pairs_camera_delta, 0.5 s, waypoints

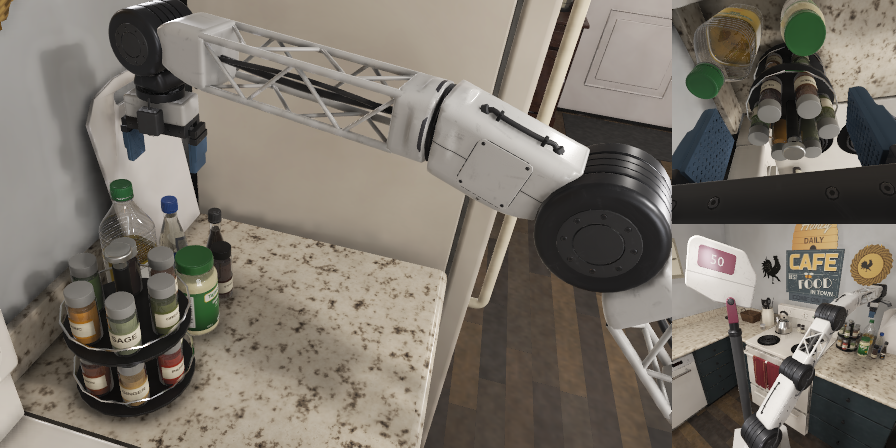R -269 -110 896, -9 81 58, 97 20 -13, 94. Camera 816, 9 -81 -58

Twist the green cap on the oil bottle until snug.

position x=+5 y=+0 z=+0 rotation rx=-0.1 ry=+0.0 rz=-0.1
